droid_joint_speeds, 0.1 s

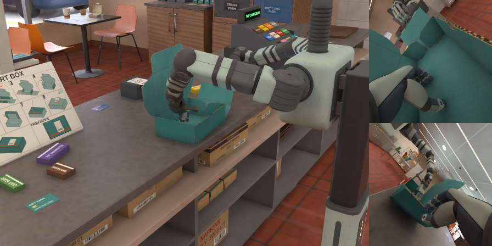R joints 86 50 60 48 -40 -85 -75, 543 -283 1062, 2 58 -81, 3 81 58, 13, tips 12 26 105, 17 51 106, 4 52 105, -10 52 102. L joints 106 18 44 84 11 -16 -81, 547 27 954, 1 0 -100, -35 94 -1, 50, tips 13 -7 104, 17 -70 105, 4 -70 105, -10 -71 102. Torso joints 816. Base. Camera -358 1345 1654, 52 -76 -39, -83 -56 -2

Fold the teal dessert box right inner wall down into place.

[-1.10, -0.47, 1.29, -0.96, 0.63, -0.67, -0.82, 0.87, 0.000, 0.000, 0.000, 0.000, 0.000, 0.000, 0.000, 0.000, 0.000, 0.000, 0.000, 0.000, 0.00, 0.00, 0.00, 0.00, 0.00, 0.00, 0.00, 0.39, 0.000, 0.000, 0.000, 0.000, 0.000, 0.000, 0.000, 0.000, 0.000, 0.000, 0.000, 0.000, 0.000, 0.000, 0.000, 0.00]
